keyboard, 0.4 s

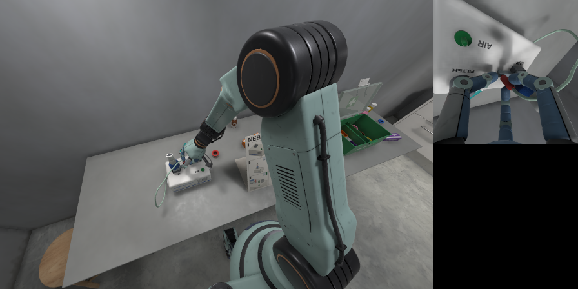R -145 607 317, -52 84 -14, -82 -54 -19, 22, tips 0 -24 147, 15 6 143, -14 8 143. Base. Camera 730, 0 82 57, 100 0 0

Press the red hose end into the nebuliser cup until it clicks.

> a3 r8 i6 q3 l18 x1
